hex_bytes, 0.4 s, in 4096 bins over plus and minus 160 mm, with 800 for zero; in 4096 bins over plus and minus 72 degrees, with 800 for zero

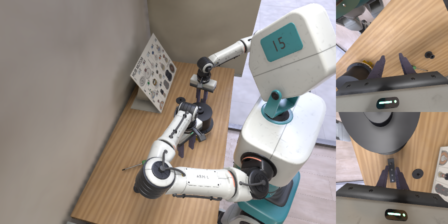R 149 964 910, 0 100 0, -88 0 47, 24. L 46 886 551, 0 100 1, -74 1 -67, 52. Base. Camera 1052, -3 75 66, 100 4 0

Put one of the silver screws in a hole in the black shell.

8837A395D8017FE6ADCEF81482182E80080080098C800800800
